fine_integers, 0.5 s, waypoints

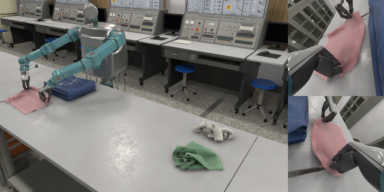R 637 -234 839, 0 0 -100, 70 71 0, 0, tips 14 34 124, 21 48 125, 3 47 124. L 661 38 817, 2 -2 -100, -67 74 -3, 0, tips 14 -32 124, 22 -48 125, 4 -47 126. Base. Camera 1540 1559 1598, -73 -53 -42, -59 81 0
63711,-23409,83931,-11964,-29045,27,0,1445,3437,12408,2105,4809,12493,310,4721,12395,66115,3822,81707,-11201,29205,-443,33,1433,-3249,12435,2156,-4838,12505,424,-4725,12578,0,0,0

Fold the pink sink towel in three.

64155,-22994,85920,-12079,-29140,-284,0,1990,6880,10765,1814,2439,11173,505,3843,11859,65793,4090,83527,-11331,29122,-522,0,1934,-6909,10744,1788,-2501,11193,528,-3460,11865,-6,-10,-1
